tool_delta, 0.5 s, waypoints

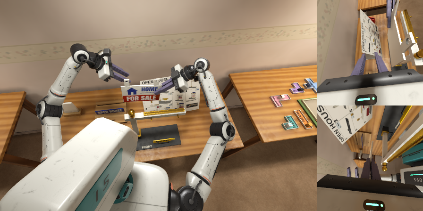R 3 632 451, -76 64 -10, 13 0 -99, 4. L -156 615 524, 56 80 21, 25 8 -97, 35. Base. Camera 1008, 2 87 50, 100 -2 0

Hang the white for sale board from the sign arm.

R469576409515469512496 L367512565487492517500 B500500500
